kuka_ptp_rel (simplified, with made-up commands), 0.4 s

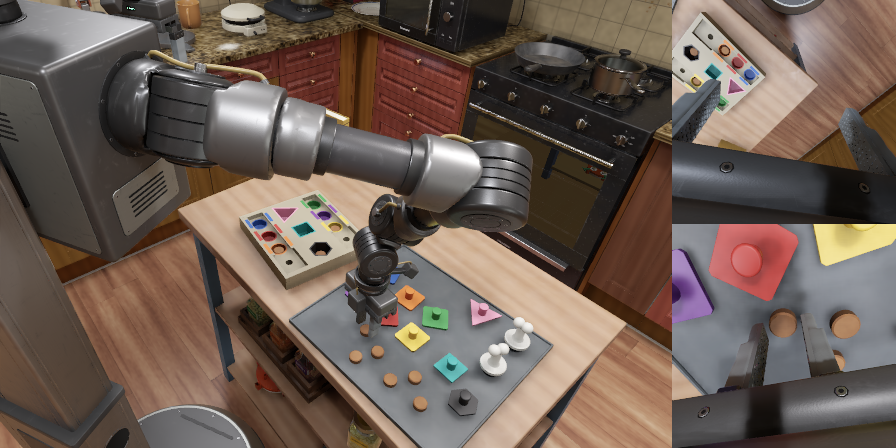R joints 64 72 -120 116 -41 -29 -24, 266 -449 36, 0 0 -100, -54 -84 0, 32. L joints 136 5 -92 125 -61 37 -141, 315 15 490, 0 0 -100, 0 100 0, 110. Torso joints 913. Base. Camera -353 -615 832, 72 28 -64, 38 -92 2

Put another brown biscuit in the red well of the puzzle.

R: PTP_REL {A1 -1.00, A2 -0.67, A3 0.00, A4 -1.29, A5 1.20, A6 0.21, A7 -0.70}
L: PTP_REL {A1 -0.04, A2 0.03, A3 -0.08, A4 -0.08, A5 -0.03, A6 -0.01, A7 -0.15}
